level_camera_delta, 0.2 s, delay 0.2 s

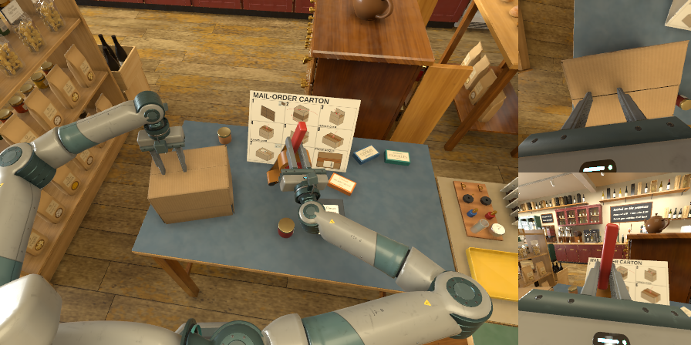R 94 701 593, -13 0 99, 98 18 13, 22. L -303 812 575, 1 100 -9, 99 0 14, 60. Base. Camera 1029, -1 82 57, 100 2 0

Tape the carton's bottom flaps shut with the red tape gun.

R395486529500499500478 L500503500500500500501 B500500500
